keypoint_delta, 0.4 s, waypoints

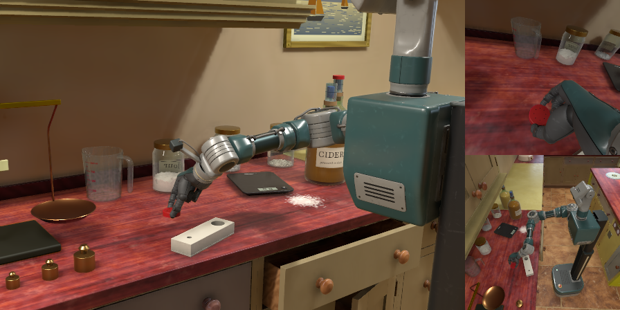R -142 477 1325, -43 90 -10, -23 -1 97, 25, tips 15 19 124, 15 73 125, 6 44 66, -10 40 59, -21 40 53. Base. Camera 1452, 1 24 97, 100 -3 0

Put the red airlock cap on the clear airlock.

R560448553496499516504499487t501515497i501484496m500501497r499502498l500501499 B500500500
